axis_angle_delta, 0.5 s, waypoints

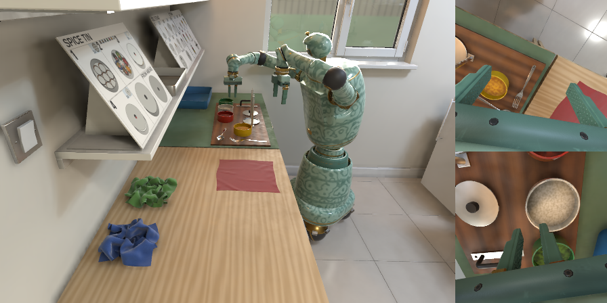R 599 -255 125, 0 0 -100, 100 -7 0, 25. L 455 180 238, 0 0 -100, 0 100 0, 110. Base. Camera 984 1498 676, -18 -86 -47, -98 19 2

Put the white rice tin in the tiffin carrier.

right position: -0.6 0.8 -7.3; gripper: 2.2
